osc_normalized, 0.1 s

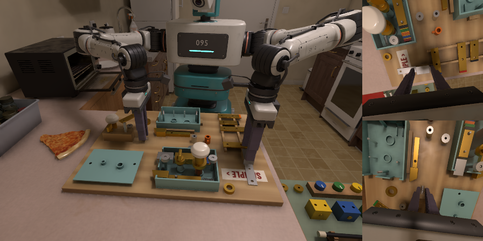R 483 -143 943, 0 0 -100, 99 12 0, 16. L 505 195 959, 0 0 -100, -100 -9 0, 53. Base. Camera 968 95 1331, -83 -18 -53, -22 98 0

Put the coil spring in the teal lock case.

[0.002, 0.001, -0.014, 0.000, 0.000, 0.000, 0.75, 0.000, 0.000, 0.000, 0.000, 0.000, 0.000, 0.17, 0.000, 0.000, 0.000]
